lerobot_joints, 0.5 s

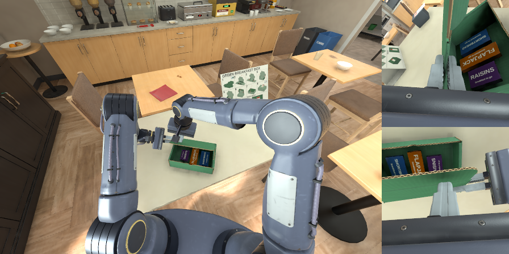R joints -39 46 5 85 -20 55 55, 442 120 239, 10 14 -99, 2 99 14, 0. L joints 1 58 -36 95 80 89 -24, 497 158 145, 19 -94 -28, -70 7 -71, 6. Torso joints 569. Base. Camera 51 13 781, 65 10 -75, 15 -99 0
{"right_j1.pos": -38.6, "right_j2.pos": 45.9, "right_j3.pos": 4.8, "right_j4.pos": 84.7, "right_j5.pos": -19.7, "right_j6.pos": 55.0, "right_j7.pos": 54.9, "right_grip.pos": 0, "left_j1.pos": 1.4, "left_j2.pos": 57.9, "left_j3.pos": -36.2, "left_j4.pos": 94.7, "left_j5.pos": 80.3, "left_j6.pos": 88.7, "left_j7.pos": -24.2, "left_grip.pos": 5, "t1.pos": 569.2, "forward.pos": 0.0, "left.pos": 0.0, "turn_left.pos": 0.0}

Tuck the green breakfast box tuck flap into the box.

{"right_j1.pos": -45.4, "right_j2.pos": 47.5, "right_j3.pos": -0.3, "right_j4.pos": 98.4, "right_j5.pos": -25.1, "right_j6.pos": 38.5, "right_j7.pos": 65.2, "right_grip.pos": 0, "left_j1.pos": 2.2, "left_j2.pos": 58.2, "left_j3.pos": -35.7, "left_j4.pos": 95.5, "left_j5.pos": 80.8, "left_j6.pos": 88.4, "left_j7.pos": -27.9, "left_grip.pos": 0, "t1.pos": 569.1, "forward.pos": 0.0, "left.pos": 0.0, "turn_left.pos": 0.0}
